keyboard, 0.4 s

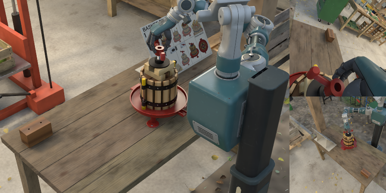R 59 931 1597, -2 100 -1, -98 -2 -18, 31, tips 15 23 124, 24 68 126, 6 69 125, -10 42 56, -22 41 51. Base. Camera 1258, 0 59 80, 100 0 0

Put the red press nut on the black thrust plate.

> f8 x15
